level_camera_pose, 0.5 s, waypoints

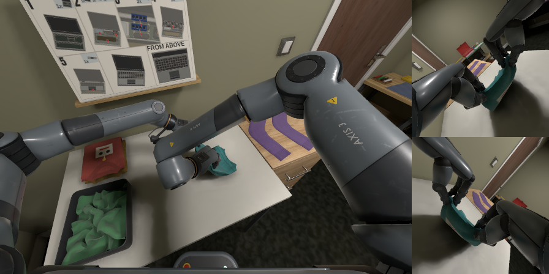R 9 515 320, 18 96 23, 66 -29 69, 3, tips 17 34 124, 24 53 126, 6 54 125, -13 49 121. L -39 517 417, 29 96 -1, -95 29 -5, 2, tips 16 -35 124, 24 -53 126, 6 -54 127, -13 -47 121. Base. Head 0 49. Camera 640, 0 75 66, 100 0 0
R502629330518596523566471569003t500500500i500500500m500500500r500500500 L490629354529596499405529495002t500500500i500500500m500500500r500500500 B500500500 E500500

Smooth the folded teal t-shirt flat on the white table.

R504623331516596522564473571000t505538481i498475488m500487493r501498499 L491624355528596500404528492000t506463482i498524488m500515492r499499500
